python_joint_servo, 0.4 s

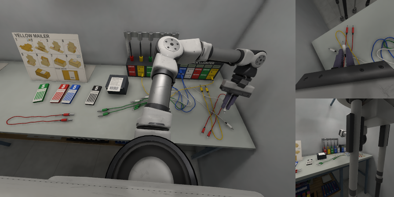R joints 1 104 101 86 48 93 -64, 555 -358 121, -48 15 -87, 31 95 -1, 9. Torso joints 603. Base. Head 4 54. Camera 243 5 585, 59 4 -81, 6 -100 0
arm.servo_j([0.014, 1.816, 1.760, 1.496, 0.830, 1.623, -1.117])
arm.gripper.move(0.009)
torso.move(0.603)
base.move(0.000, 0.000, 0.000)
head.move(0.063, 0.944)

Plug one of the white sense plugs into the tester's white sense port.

arm.servo_j([-0.012, 1.846, 1.769, 1.604, 1.066, 1.838, -0.458])
arm.gripper.move(0.000)
head.move(0.060, 0.942)
